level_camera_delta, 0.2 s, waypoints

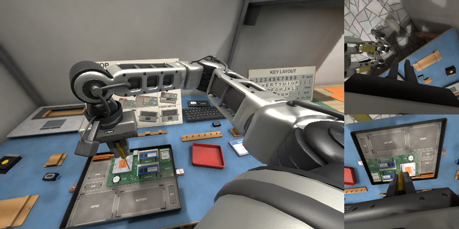R -141 303 208, 0 100 0, -97 0 -26, 16. L -381 226 -74, 0 100 0, -75 0 66, 16. Base. Head -39 39. Camera 422, 0 63 78, 100 0 0

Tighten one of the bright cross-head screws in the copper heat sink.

R500501500500560500484 L500500500 B500500500 E501500
